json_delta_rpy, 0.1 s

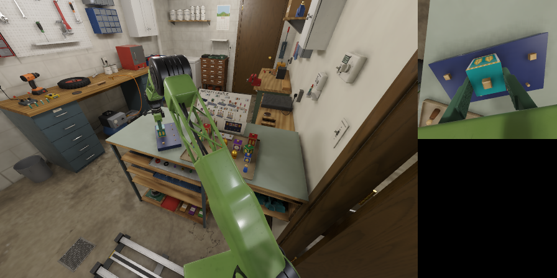R 984 287 85, 0 0 -100, 100 9 0, 57. Base. Head -14 38. Camera 24 173 691, 77 -20 -61, -25 -97 0

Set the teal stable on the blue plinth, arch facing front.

{"arm": {"grip": 0.68}}
